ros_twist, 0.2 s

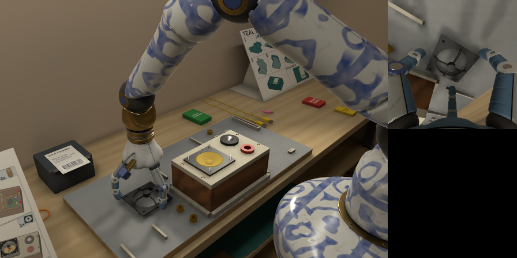R 519 190 53, 0 0 -100, 100 0 0, 114, tips 0 -65 147, 56 32 147, -56 32 146. Base. Camera -30 545 584, 64 -60 -49, -68 -73 0

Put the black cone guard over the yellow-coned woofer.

twist: {linear: {x: -0.001, y: 0.000, z: -0.049}, angular: {x: 0.00, y: 0.00, z: 0.00}}
gripper: {position: 0.114}
thumb: {thumb_x: 0.000, thumb_y: 0.000, thumb_z: 0.000}
index: {index_x: 0.000, index_y: 0.000, index_z: 0.000}
middle: {middle_x: 0.000, middle_y: 0.000, middle_z: 0.000}
cmd_vel: {linear: {x: 0.000, y: 0.000}, angular: {z: 0.00}}
